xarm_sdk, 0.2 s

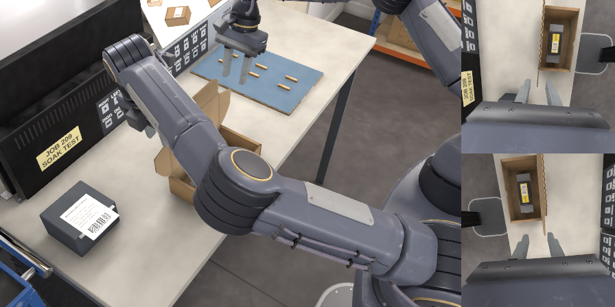R 612 -79 215, 1 21 -98, 100 -1 1, 38. L 629 186 213, 1 -21 -98, -100 1 -1, 31. Base. Camera 156 657 875, 36 -57 -74, -83 -56 3
right.set_servo_cartesian([611.9, -78.9, 214.7, 179.6, -12.1, 89.8])
right.set_gripper_position(294)
left.set_servo_cartesian([628.5, 185.7, 212.9, -179.2, -11.9, -90.6])
left.set_gripper_position(242)
base.move(0.0, 0.0, 0.0)

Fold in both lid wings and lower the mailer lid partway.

right.set_servo_cartesian([627.6, -76.2, 213.7, 179.4, -11.8, 89.9])
right.set_gripper_position(271)
left.set_servo_cartesian([629.4, 186.9, 212.8, -179.2, -11.9, -90.4])
base.move(0.2, 0.0, 0.0)
